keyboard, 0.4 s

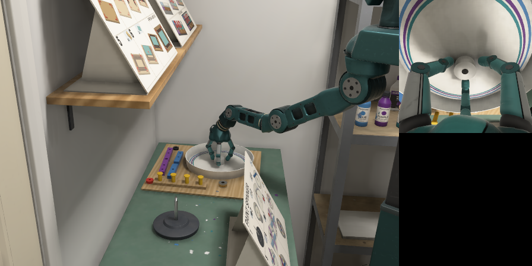R 99 833 1700, 1 100 -1, 79 -1 -62, 56, tips 0 -35 153, 32 18 152, -31 18 152. Base. Camera 869, 0 39 92, 100 -1 0

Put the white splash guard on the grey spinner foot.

> f1 x13 thumb 0 7 0 index -5 -3 0 middle 5 -3 0
